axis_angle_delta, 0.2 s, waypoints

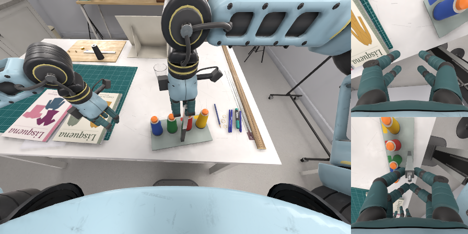R 333 -14 271, 0 -1 -100, -98 -17 0, 11, tips 19 -13 132, 19 14 131, -19 6 128, -19 -7 128. L 333 248 195, 0 -1 -100, -43 -90 1, 35, tips 19 26 131, 19 -26 131, -19 -26 131, -19 26 131. Base. Head 0 57. Camera 123 1 557, 54 0 -84, 0 -100 0

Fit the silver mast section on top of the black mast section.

right position: 0.0 0.0 0.0; gripper: 1.5; thumb: 0.0 -0.3 0.0; index: 0.0 0.3 0.0; middle: 0.0 0.3 0.0; ring: 0.0 -0.3 0.0
left position: 0.0 0.0 0.0; gripper: 3.6; thumb: 0.0 -0.1 0.0; index: 0.0 -0.1 0.0; middle: 0.0 -0.1 0.0; ring: 0.0 -0.1 0.0
base: 0.0 0.0 0.0
